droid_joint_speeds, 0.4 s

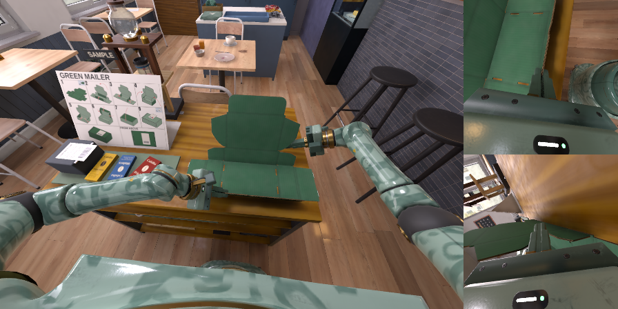R joints 47 32 -33 65 129 -87 41, 570 -175 879, 12 87 -47, -18 -45 -88, 0. L joints 41 49 -70 130 58 -58 -6, 355 55 854, 25 -64 -73, -95 -1 -32, 3. Torso joints 317. Base. Head 6 53. Camera 147 7 1345, 60 6 -80, 10 -100 0

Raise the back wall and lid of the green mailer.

[-0.10, 0.04, -0.05, 0.09, -0.39, 0.08, -0.37, 1.00, 0.01, -0.01, 0.00, 0.00, 0.00, 0.00, 0.00, 1.00, 0.000, 0.000, 0.000, 0.000, 0.00, 0.00]
